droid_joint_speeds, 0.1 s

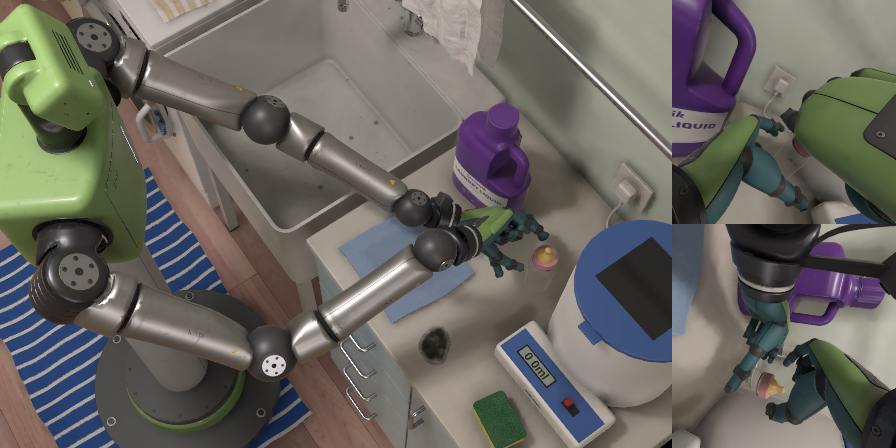R joints 57 15 -41 63 39 -43 -62, 811 -116 1007, 76 -26 -60, 32 95 0, 42, tips 15 8 124, 15 85 125, 6 44 74, -10 40 66, -21 39 60. L joints 60 -7 -64 33 -27 -22 160, 818 -103 952, 57 -76 -32, -80 -60 0, 96, tips 15 12 123, 23 -106 124, 6 -106 125, -10 -40 66, -21 -39 60. Camera 491 -801 2510, -1 45 -89, 100 -7 -5

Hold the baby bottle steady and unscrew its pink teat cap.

[0.13, -0.31, 0.04, -0.36, -0.70, -0.15, 0.65, 0.57, 0.000, 0.000, 0.000, 0.000, 0.000, 0.000, 0.000, 0.000, 0.000, 0.000, 0.000, 0.000, 0.000, 0.000, 0.000, 0.12, -0.17, -0.10, -0.43, -0.27, 0.27, 0.36, 0.00, 0.000, 0.000, 0.000, 0.000, 0.000, 0.000, 0.000, 0.000, 0.000, 0.000, 0.000, 0.000, 0.000, 0.000, 0.000]
